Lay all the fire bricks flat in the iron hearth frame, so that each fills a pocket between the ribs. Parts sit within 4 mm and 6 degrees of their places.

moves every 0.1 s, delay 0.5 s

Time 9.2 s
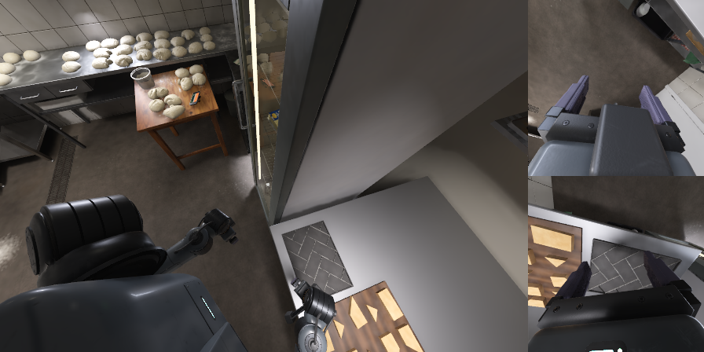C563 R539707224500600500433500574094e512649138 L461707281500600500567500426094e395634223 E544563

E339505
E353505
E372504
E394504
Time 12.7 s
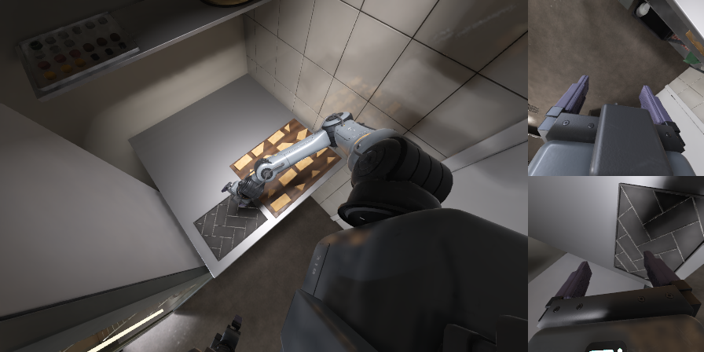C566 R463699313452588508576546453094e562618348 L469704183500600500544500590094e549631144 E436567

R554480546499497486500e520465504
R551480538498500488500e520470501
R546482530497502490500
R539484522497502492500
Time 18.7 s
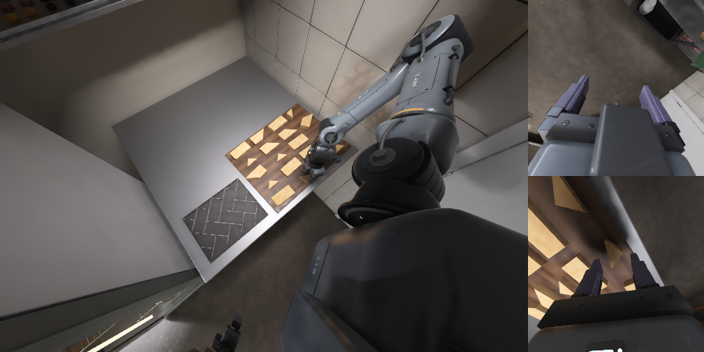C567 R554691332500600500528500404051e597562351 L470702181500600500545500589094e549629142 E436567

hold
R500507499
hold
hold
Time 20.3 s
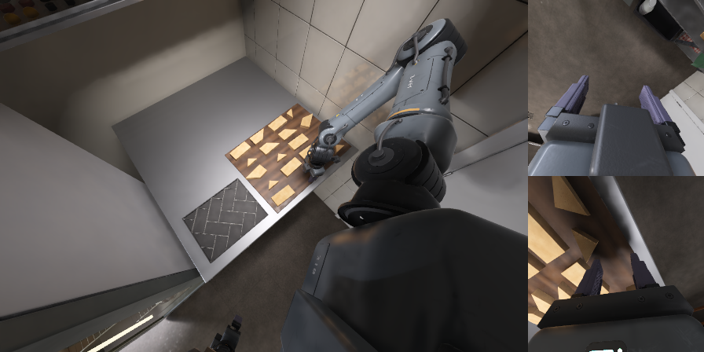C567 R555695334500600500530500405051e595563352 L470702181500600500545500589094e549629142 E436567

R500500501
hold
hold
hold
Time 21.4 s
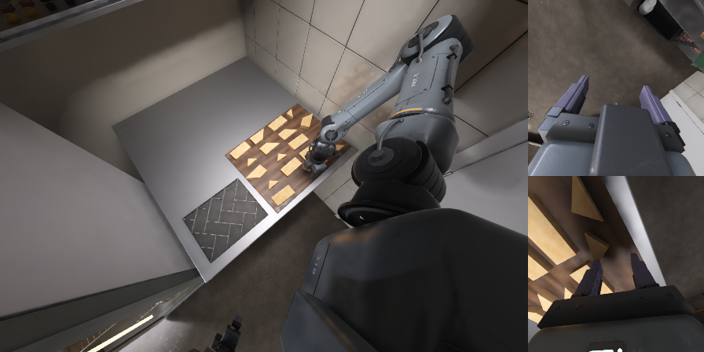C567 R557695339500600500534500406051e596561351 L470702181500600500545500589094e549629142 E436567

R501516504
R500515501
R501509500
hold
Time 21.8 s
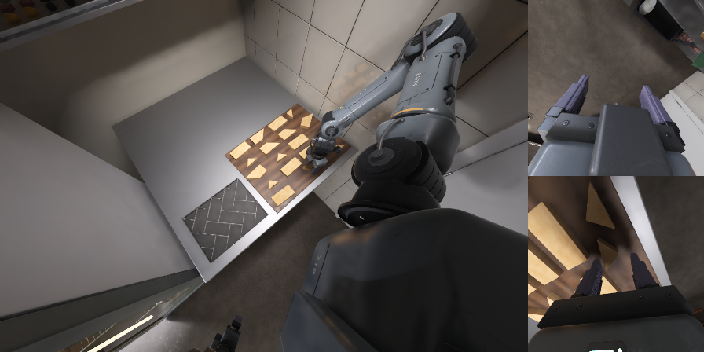C567 R559695344500600500534500406051e597560351 L470702181500600500545500589094e549629142 E436567

L500500500
hold
R499500500500500500474
hold
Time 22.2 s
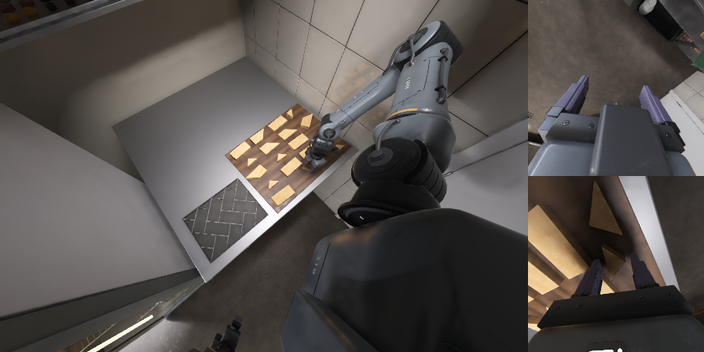C567 R560702347500600500533500406051e595564353 L470702181500600500545500589094e549629142 E436567

hold
hold
hold
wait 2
R500498500
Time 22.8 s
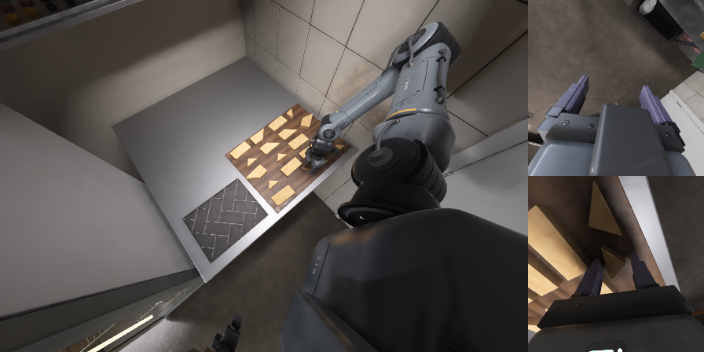C567 R560702347500600500533500406051e594565353 L470702181500600500545500589094e549629142 E436567

R500494500
R498486499
R495480498
R485480494500499500500
R473484489500498500500
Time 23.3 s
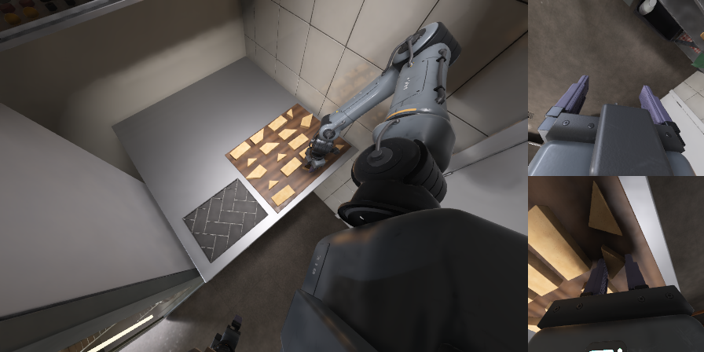C567 R560702347500600500533500406033e594565353 L470702181500600500545500589094e549629142 E436567

R460491483500497500500
R451497478500497499500
R444500476500496499500
R441500476500496500500
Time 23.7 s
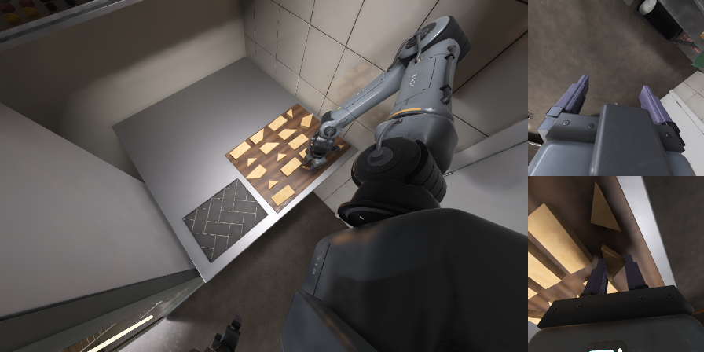C567 R559697347500600500533500406033e596561352 L470702181500600500545500589094e549629142 E436567

R441500476500496500500e453536510
R442500475500496500500e447532508
R441500476500496500500
R442500475500496500500
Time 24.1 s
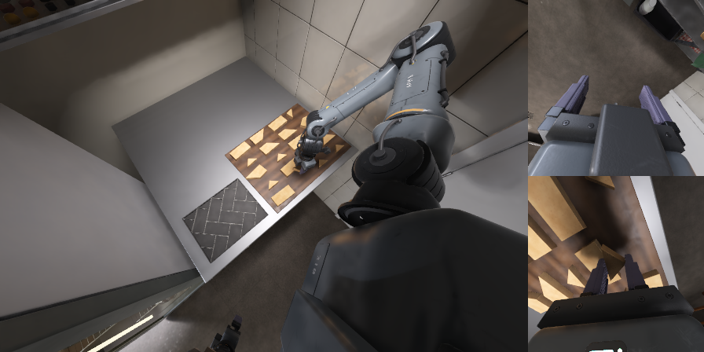C567 R542692340500600500537500407033e591567354 L470702181500600500545500589094e549629142 E436567

R442500475500496500500
R442500475500496500500
R441500475500496500500
R441500475500496500500
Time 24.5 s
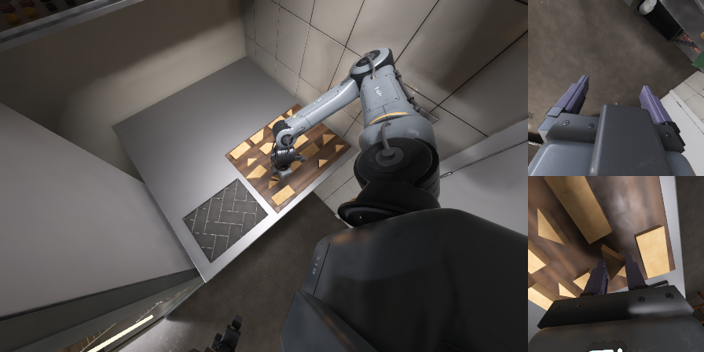C567 R517692330500600500543500409033e572583359 L470703181500600500545500589094e549629142 E436567

R442500475500496500500e440504480
R442500475500496501500e440497477
R441499476500496501500e442495472
R442500475500496500500e445493468
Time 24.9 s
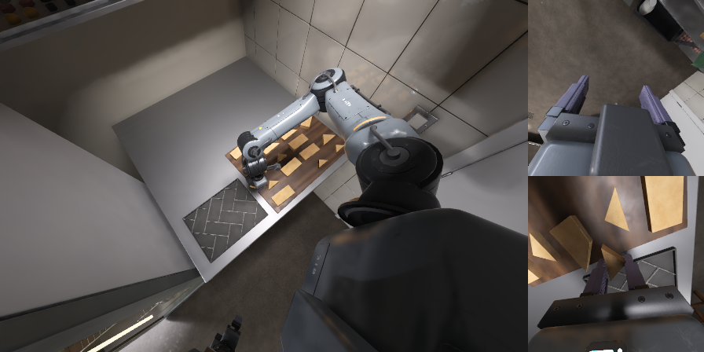C567 R491692319501600500548500412033e546594357 L470703181500600500545500589094e548629142 E436567

R442500475500496500500e448494462
R442501476500496501500e452498457
R444504476501496501500
R448507478501496501500
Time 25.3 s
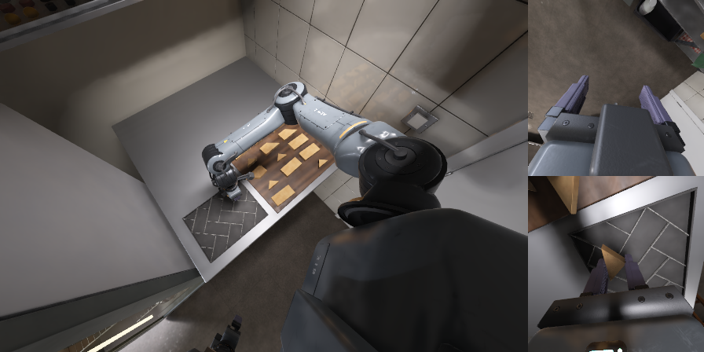C567 R465692309501600500553500415033e520597348 L470702181500600500545500589094e548629141 E436567

R457507482500497501500
R468506487500498500500
R481505493
R491503497
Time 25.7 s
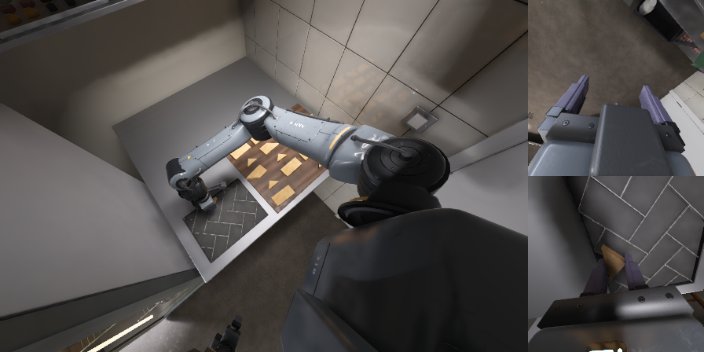C567 R439693298501600500558499419033e496595332 L470703181500600500545500589094e549629142 E436567

R497502500
hold
hold
hold
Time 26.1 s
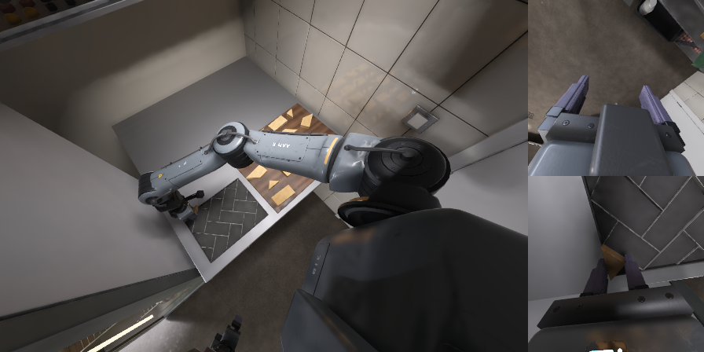C567 R422696289501600500564499423033e482596311 L473703181500600500543500590094e552630143 E436567

hold
R500501500
R500502500500499500500
R500503499
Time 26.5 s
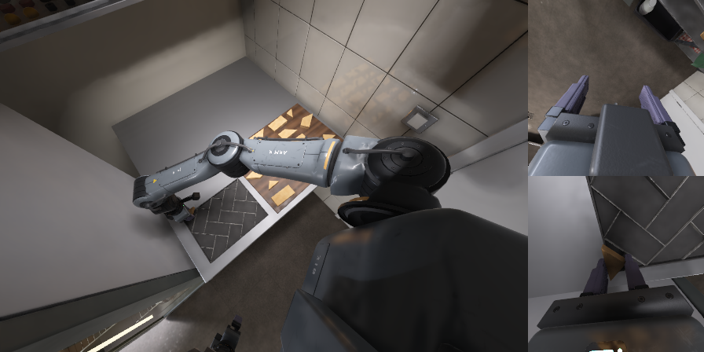C567 R417696289501600500562500422033e480596307 L470702181500600500545500589094e549629142 E436567

R500503498
R500502498
R499503499
R499508500
R500512499
R501512500
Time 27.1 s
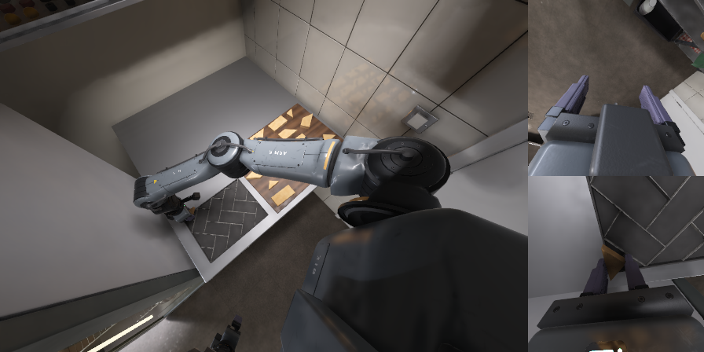C567 R417697289501600500563500422033e480596306 L470702181500600500545500589094e549629142 E436567

R500509500500500501500
R499506500
R500505500
R500503500
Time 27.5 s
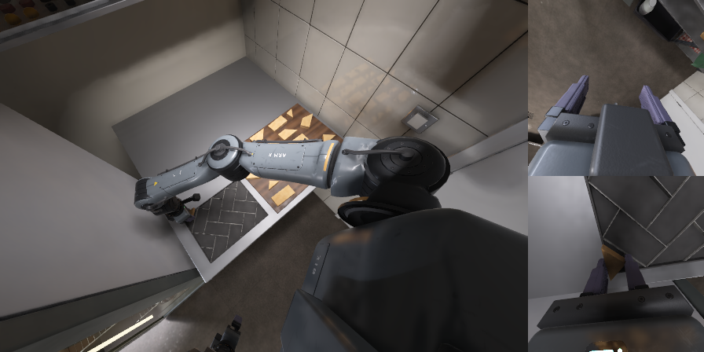C567 R417699288501600500563500422033e480597304 L470702181500600500545500589094e549629142 E436567

hold
hold
R500500500500500500536
hold
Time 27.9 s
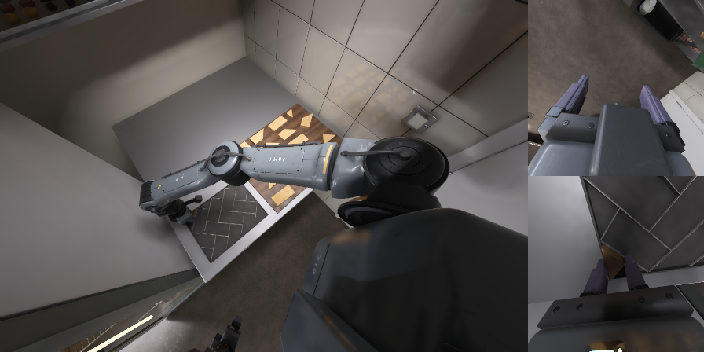C567 R417703288500600500563500422033e480600302 L470702181500600500545500589094e549629142 E436567

hold
hold
hold
hold
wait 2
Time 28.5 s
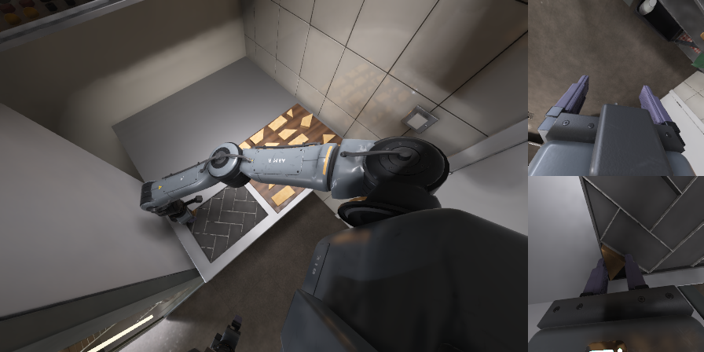C567 R417704288500600500563500422033e480600301 L470702181500600500545500589094e549629142 E436567

hold
R500498500
R500494501
R502487503
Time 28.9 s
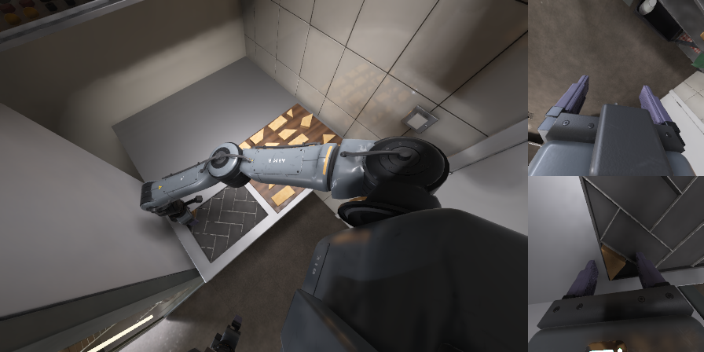C567 R417704288500600500563500422069e480600301 L470702181500600500545500589094e549629142 E436567

R504481506
R511481514
R519485524500499500500
R529492537e523493548
R537497546e531493552
R541500551500499499500
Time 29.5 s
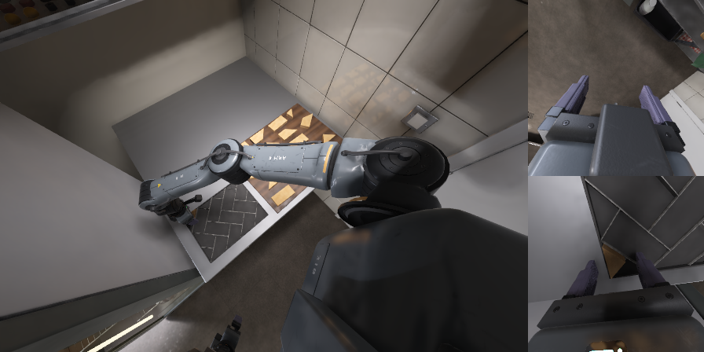C567 R417701289500600500563500422069e481599304 L470702181500600500545500589094e549629142 E436567

R543500553
R543500553499499500500
R543500554
R543501554500499500500
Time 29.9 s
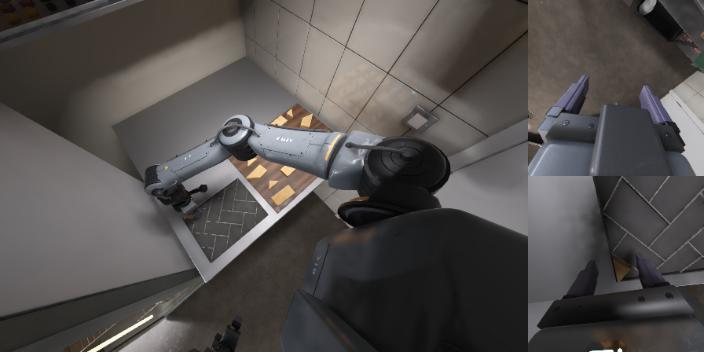C567 R425695299500600500564501423069e488595322 L470702181500600500545500589094e549629142 E436567

R542501554e542488527
R542500554500499500500
R542499554500499500500
R543500554500499499500
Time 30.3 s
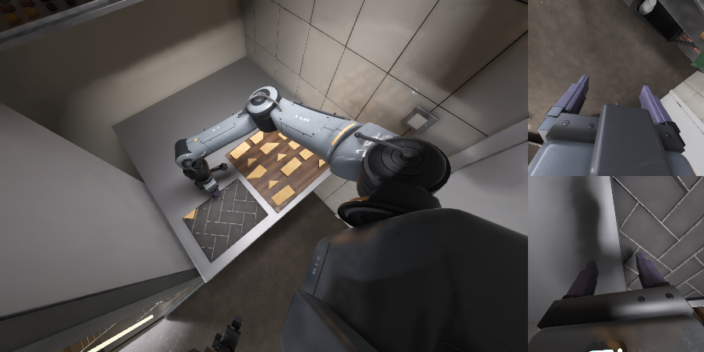C567 R444695322500600500565500424069e507593342 L470703181500600500545500589094e549629142 E436567

R543501553500499500500
R542500554500499500500
R543500554500499500500
R543500554e525490505
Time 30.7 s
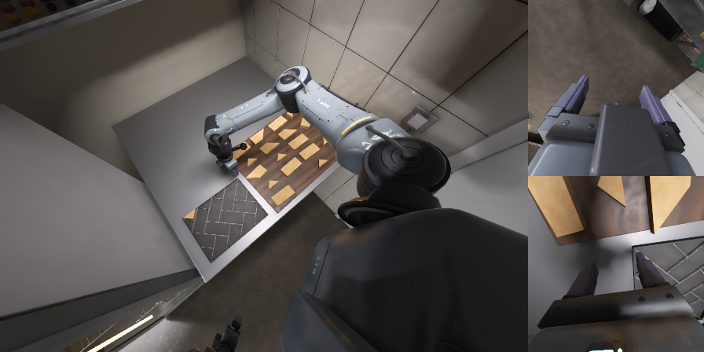C567 R463695345500600500566500425069e526588355 L470702181500600500545500589094e549629142 E436567

R543500554500499500500
R542500554
R542500553
R541500551501499500500
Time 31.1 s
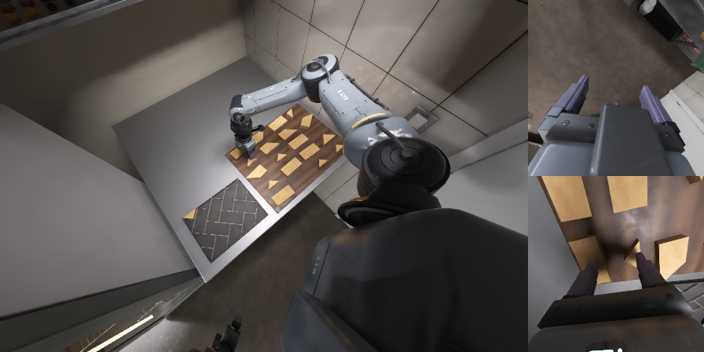C567 R483695369500600500567500426069e543585360 L470702181500600500545500589094e549629142 E436567

R539501549
R531501540
R522501529500499500500
R513501517
